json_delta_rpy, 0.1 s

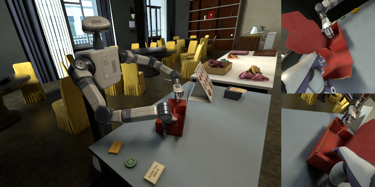R 589 -97 19, 3 -4 -100, -7 100 -4, 96, tips 15 -12 123, 21 106 124, 4 107 125, -13 107 122, -28 103 103. L 546 251 51, 7 -12 -99, -47 87 -14, 27, tips 16 -18 106, 16 -76 108, 7 -44 74, -10 -40 66, -22 -39 60. Base. Camera 830 -783 597, -47 79 -40, 87 48 -8

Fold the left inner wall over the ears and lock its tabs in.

{"left": {"position": {"x": -1.2, "y": 8.8, "z": -7.6}, "rotation": {"roll": -1.9, "pitch": -0.9, "yaw": -0.1}, "grip": 0.27}}
